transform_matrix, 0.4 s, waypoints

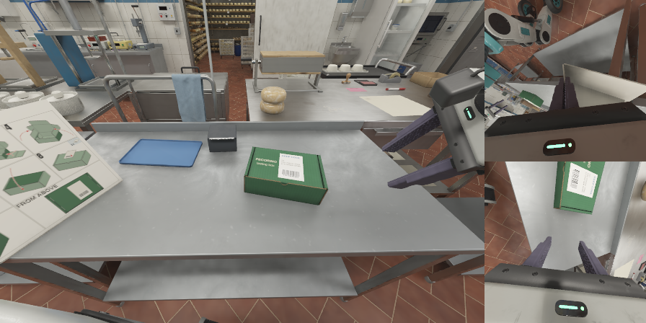R 457 -233 1033, 43 0 -91, 91 1 43, 70. L 57 656 868, 46 -55 -70, 24 83 -50, 3. Base. Head 13 41. Camera 152 18 1255, 73 16 -66, 22 -98 0
right matrix: -0.007 0.905 0.425 0.457 1.000 0.007 0.003 -0.233 0.000 0.425 -0.905 1.033; gripper: 0.070
left matrix: -0.859 0.236 0.455 0.057 -0.063 0.833 -0.550 0.656 -0.509 -0.501 -0.700 0.868; gripper: 0.003
base: 0.000 0.000 0.000
head: 0.219 0.721

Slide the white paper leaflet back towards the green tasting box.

right matrix: -0.007 0.905 0.425 0.457 1.000 0.006 0.003 -0.233 0.000 0.425 -0.905 1.032
left matrix: -0.857 0.364 0.364 0.045 0.073 0.786 -0.614 0.646 -0.510 -0.500 -0.700 0.868; gripper: 0.000
